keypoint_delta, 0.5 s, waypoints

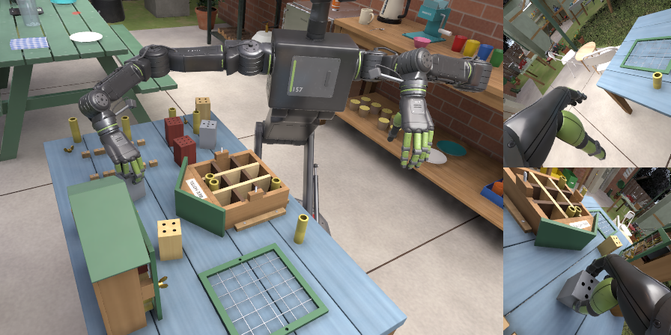R -300 689 850, 0 100 -1, 78 -1 -63, 51, tips 17 10 126, 21 76 126, 5 76 125, -10 40 66, -21 39 60. L 424 504 792, 0 100 0, -3 0 100, 96, tips 15 12 123, 21 -106 124, 4 -106 125, -13 -107 122, -28 -104 102. Base. Camera 771, 5 60 80, 100 -8 0

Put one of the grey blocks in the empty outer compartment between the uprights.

R504437502512500491489501510t501517499i499488498m500491498r500500500l500500499 L500500501501500499500499499 B500500500
